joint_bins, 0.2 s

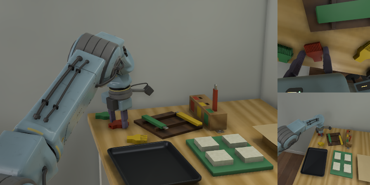R joints -1 64 21 50 -47 76 -152, 762 99 15, 9 -5 -99, -49 -87 -1, 52. Torso joints 454. Camera -421 -431 528, 88 36 -31, 37 -93 -1

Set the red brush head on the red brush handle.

128 129 128 126 128 129 127 42 128
